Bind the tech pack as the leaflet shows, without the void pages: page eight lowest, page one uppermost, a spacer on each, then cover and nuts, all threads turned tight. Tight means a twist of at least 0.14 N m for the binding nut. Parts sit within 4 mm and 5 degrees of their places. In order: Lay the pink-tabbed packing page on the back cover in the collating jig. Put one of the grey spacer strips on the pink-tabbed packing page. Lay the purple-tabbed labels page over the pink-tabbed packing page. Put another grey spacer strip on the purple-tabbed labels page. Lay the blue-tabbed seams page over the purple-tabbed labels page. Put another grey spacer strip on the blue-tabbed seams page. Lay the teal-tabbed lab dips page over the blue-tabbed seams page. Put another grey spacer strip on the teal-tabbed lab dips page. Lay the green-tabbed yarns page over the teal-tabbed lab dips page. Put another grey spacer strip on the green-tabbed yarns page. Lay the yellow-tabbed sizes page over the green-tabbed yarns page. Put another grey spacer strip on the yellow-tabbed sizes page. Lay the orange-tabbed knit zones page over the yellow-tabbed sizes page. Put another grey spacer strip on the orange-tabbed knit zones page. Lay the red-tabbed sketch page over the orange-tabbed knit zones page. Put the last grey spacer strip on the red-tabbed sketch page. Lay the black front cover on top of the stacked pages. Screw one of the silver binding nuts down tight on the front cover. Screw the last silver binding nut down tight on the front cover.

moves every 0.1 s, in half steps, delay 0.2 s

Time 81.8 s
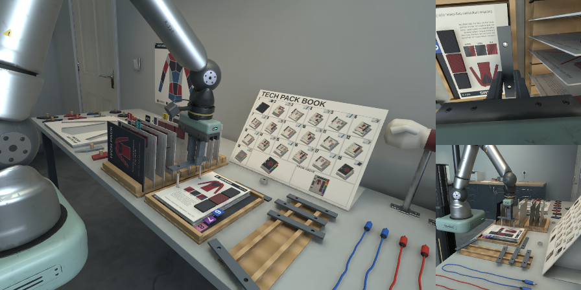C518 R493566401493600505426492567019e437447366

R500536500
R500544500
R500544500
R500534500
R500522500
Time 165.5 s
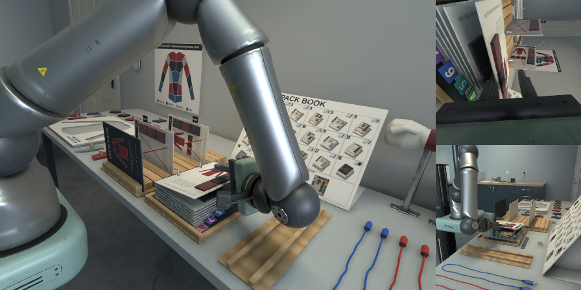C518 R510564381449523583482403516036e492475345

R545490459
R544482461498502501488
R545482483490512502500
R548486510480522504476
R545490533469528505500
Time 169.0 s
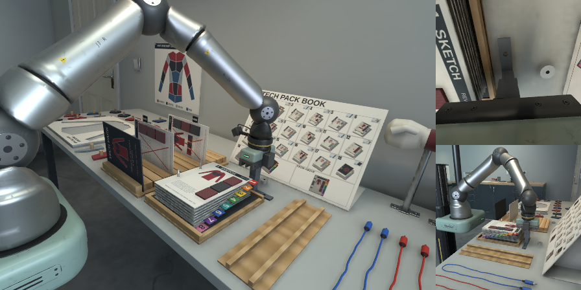C518 R537585405500600500567500575000e462476397

R508504508
R504498505
R502488504500500500532
R501478502
R500476500
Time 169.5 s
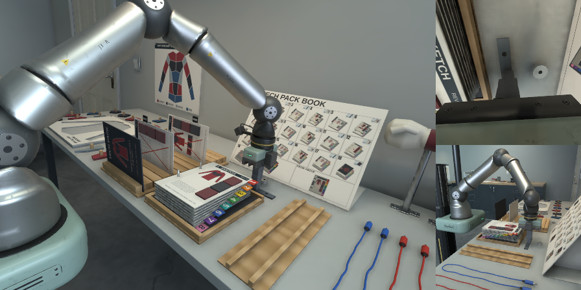C518 R539585407500600500567500575000e463478398

R499486498
hold
R500500500
hold
hold
R499502498
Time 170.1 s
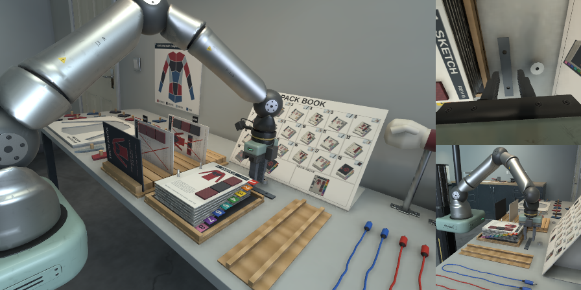C518 R539581407500600500567500575032e462476397

R498502496
R498502496
R498506496
R498516496
R499524498
R500520500
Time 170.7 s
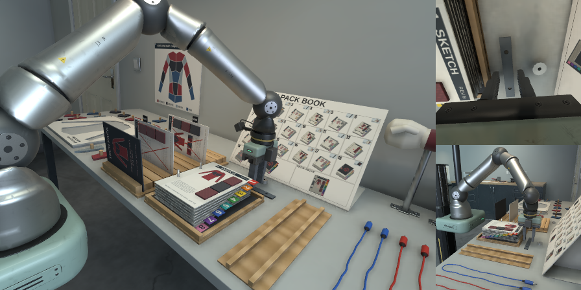C518 R538583407500600500567500575032e462476397

R500514500
hold
hold
R499500503500500500468
hold
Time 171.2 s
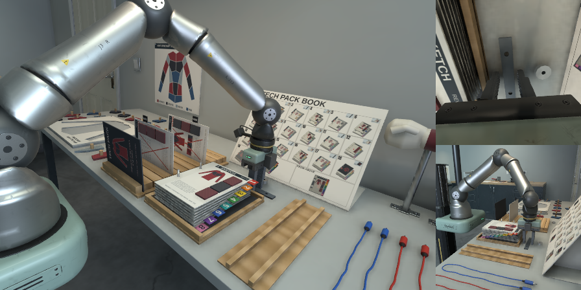C518 R538586406500600500567500575032e464477398

R500500500
Re495502504
hold
hold
hold
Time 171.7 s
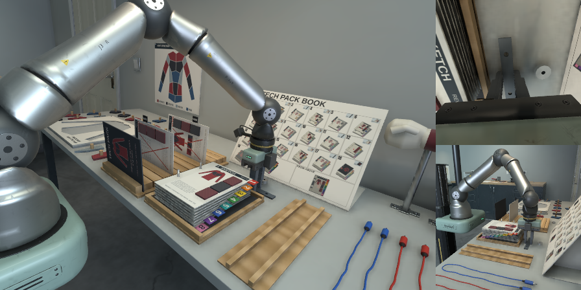C518 R538586406500600500567500575019e463478398

R500486500
R501470502502498499500
R496452511505488502500
R490440517509476505500
R481434517510464509500
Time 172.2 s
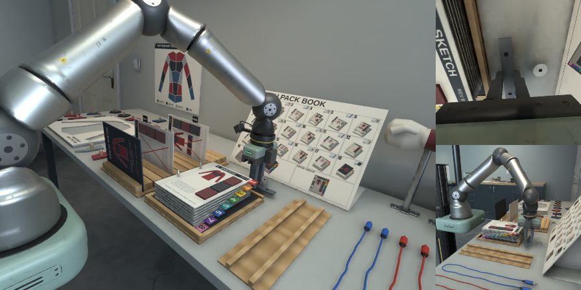C518 R538582407500600501565499576019e462476398

R468436512512452508500
R451446502509442505500
R436458488507434501500
R425472478506430499500
R419482469504428498500
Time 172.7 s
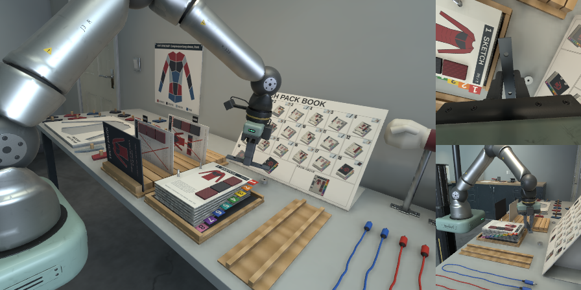C518 R529566409493599508527494596019e458465387

R415492465503428497500
R414500463502428495500
R418504461501430493500
R426506464501436493500
R436506469501444493500
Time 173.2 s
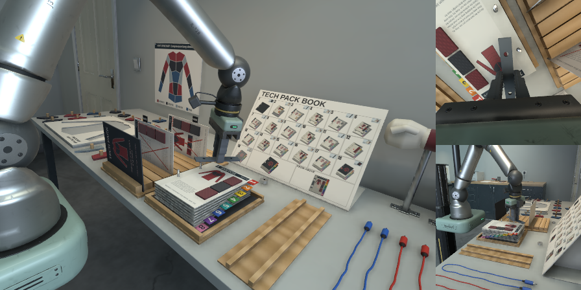C518 R506563400492599506459491591019e445451372

R452506475501456493500
R473504488500476496500
R492502497500492500500
hold
hold
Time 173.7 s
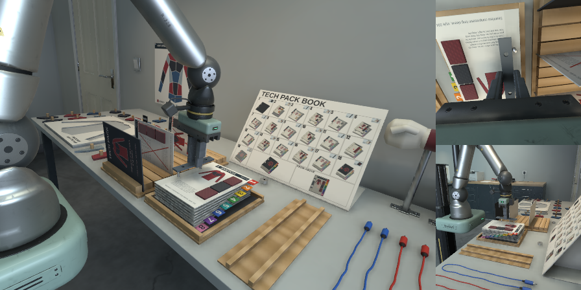C518 R493564394496600505427493568019e437445360

R494502507
R488504514
R487504514
R488504512
R492506506
